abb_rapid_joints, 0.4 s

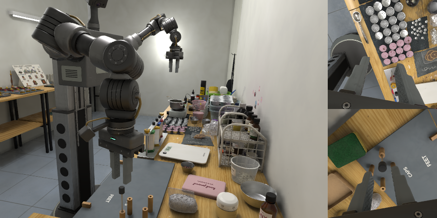R joints 101 51 -128 56 -68 22 23, 552 -601 164, 0 0 -100, -96 27 0, 29. L joints 146 48 -131 129 -72 29 -132, 401 349 370, 0 0 -100, 92 -40 0, 40. Torso joints 758. Base. Camera 803 -1037 461, -31 92 -24, 95 32 4
T_ROB_R: MoveAbsJ [100.8,50.9,-128.3,55.9,-68.1,22.2,22.8], vmax, fine, tool0;
T_ROB_R: g_MoveTo 28.6;
T_ROB_L: MoveAbsJ [145.6,48.4,-130.9,128.6,-72.4,29.4,-131.8], vmax, fine, tool0;
T_ROB_L: g_MoveTo 40.0;
Set_torso [757.5];
Set_base [0.0,0.0,0.0];

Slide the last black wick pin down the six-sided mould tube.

T_ROB_R: MoveAbsJ [98.1,50.3,-127.9,54.8,-66.3,21.7,23.3], vmax, fine, tool0;
T_ROB_L: MoveAbsJ [145.6,48.4,-130.9,128.5,-72.4,29.5,-131.8], vmax, fine, tool0;
